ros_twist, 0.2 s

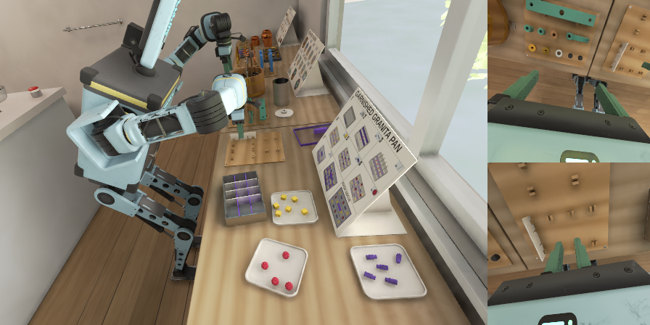R 440 9 93, -1 0 -100, 5 -100 0, 22. L 391 301 257, 1 0 -100, 0 -100 0, 110. Base. Camera 565 -932 659, -11 79 -60, 99 4 -13

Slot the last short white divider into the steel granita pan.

right_twist: {linear: {x: -0.010, y: 0.212, z: 0.006}, angular: {x: -0.01, y: -0.01, z: -0.04}}
right_gripper: {position: 0.022}
left_twist: {linear: {x: 0.000, y: 0.000, z: 0.000}, angular: {x: 0.00, y: 0.00, z: 0.00}}
left_gripper: {position: 0.110}
cmd_vel: {linear: {x: 0.000, y: 0.000}, angular: {z: 0.00}}
